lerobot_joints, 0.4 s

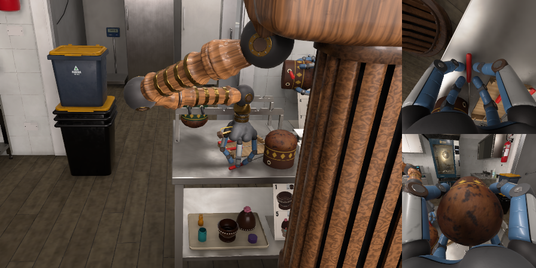R joints 57 44 -70 91 124 -60 61, 744 -106 333, 21 98 0, 70 -15 -70, 125, tips 0 -71 179, 73 2 179, -1 73 179, -71 2 179. L joints 61 65 -114 123 56 -85 -32, 491 200 33, 0 0 -100, 19 98 0, 34, tips 0 27 179, 27 0 179, 0 -26 179, -27 0 179. Torso joints 460. Base. Camera -732 461 697, 91 -8 -41, -7 -100 3
{"right_j1.pos": 57.3, "right_j2.pos": 43.7, "right_j3.pos": -70.2, "right_j4.pos": 91.3, "right_j5.pos": 123.6, "right_j6.pos": -60.0, "right_j7.pos": 61.1, "right_grip.pos": 64, "right_thumb_x.pos": 0.0, "right_thumb_y.pos": -71.1, "right_thumb_z.pos": 179.1, "right_index_x.pos": 73.0, "right_index_y.pos": 2.1, "right_index_z.pos": 178.9, "right_middle_x.pos": -0.5, "right_middle_y.pos": 73.2, "right_middle_z.pos": 178.8, "right_ring_x.pos": -70.5, "right_ring_y.pos": 2.0, "right_ring_z.pos": 178.9, "left_j1.pos": 60.8, "left_j2.pos": 65.1, "left_j3.pos": -114.0, "left_j4.pos": 122.9, "left_j5.pos": 56.1, "left_j6.pos": -85.2, "left_j7.pos": -32.2, "left_grip.pos": 17, "left_thumb_x.pos": 0.0, "left_thumb_y.pos": 26.9, "left_thumb_z.pos": 178.7, "left_index_x.pos": 27.1, "left_index_y.pos": -0.2, "left_index_z.pos": 178.5, "left_middle_x.pos": 0.0, "left_middle_y.pos": -26.5, "left_middle_z.pos": 179.0, "left_ring_x.pos": -26.5, "left_ring_y.pos": -0.2, "left_ring_z.pos": 178.9, "t1.pos": 460.0, "forward.pos": 0.0, "left.pos": 0.0, "turn_left.pos": 0.0}

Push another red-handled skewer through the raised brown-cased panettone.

{"right_j1.pos": 57.2, "right_j2.pos": 43.7, "right_j3.pos": -70.2, "right_j4.pos": 91.3, "right_j5.pos": 123.7, "right_j6.pos": -60.0, "right_j7.pos": 61.1, "right_grip.pos": 56, "right_thumb_x.pos": -1.0, "right_thumb_y.pos": -68.1, "right_thumb_z.pos": 178.7, "right_index_x.pos": 65.2, "right_index_y.pos": 3.4, "right_index_z.pos": 179.1, "right_middle_x.pos": -0.9, "right_middle_y.pos": 59.3, "right_middle_z.pos": 177.8, "right_ring_x.pos": -57.5, "right_ring_y.pos": 4.2, "right_ring_z.pos": 177.8, "left_j1.pos": 61.0, "left_j2.pos": 64.1, "left_j3.pos": -115.6, "left_j4.pos": 121.5, "left_j5.pos": 54.6, "left_j6.pos": -83.9, "left_j7.pos": -32.8, "left_grip.pos": 17, "left_thumb_x.pos": 0.0, "left_thumb_y.pos": 26.6, "left_thumb_z.pos": 179.4, "left_index_x.pos": 26.3, "left_index_y.pos": -0.2, "left_index_z.pos": 179.4, "left_middle_x.pos": 0.1, "left_middle_y.pos": -26.6, "left_middle_z.pos": 178.9, "left_ring_x.pos": -26.6, "left_ring_y.pos": -0.2, "left_ring_z.pos": 178.8, "t1.pos": 460.1, "forward.pos": 0.0, "left.pos": -0.1, "turn_left.pos": 0.0}
